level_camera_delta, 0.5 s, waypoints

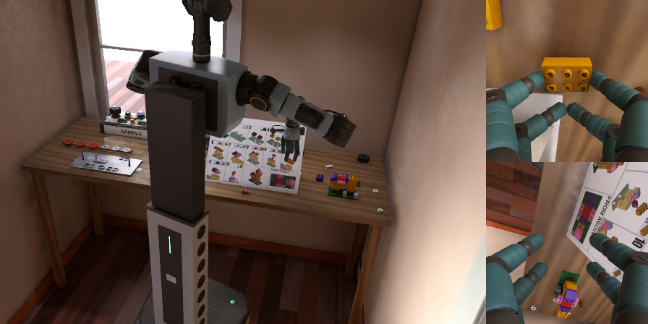R 233 902 1621, 0 100 0, -12 0 99, 47, tips 18 -31 131, 19 31 131, -19 31 131, -19 -31 131. L -123 1059 1905, 15 99 -2, 10 0 100, 42, tips 19 29 130, 19 -29 131, -19 -8 126, -19 8 125. Base. Camera 1904, 2 50 86, 100 -5 0

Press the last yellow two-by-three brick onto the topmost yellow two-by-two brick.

R500500500500500500499i500500500m500500500r500500500 L529392540500465500485t500491498i501515496m500493502r500506502 B500500500
